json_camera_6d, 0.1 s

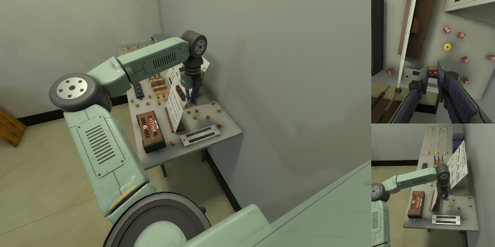R 27 -106 626, 1 65 76, 84 -42 35, 15. Base. Camera 1345, 0 -66 -75
{"arm": {"position": [0.027, -0.106, 0.626], "rotation": [-0.547, -0.632, 0.549, 0.837, -0.417, 0.353], "gripper": 0.015}, "base": [0.000, 0.000, 0.000]}

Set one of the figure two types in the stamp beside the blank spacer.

{"arm": {"position": [0.013, -0.117, 0.613], "rotation": [-0.252, -0.732, 0.633, 0.968, -0.191, 0.164], "gripper": 0.000}, "base": [0.000, 0.000, 0.000]}
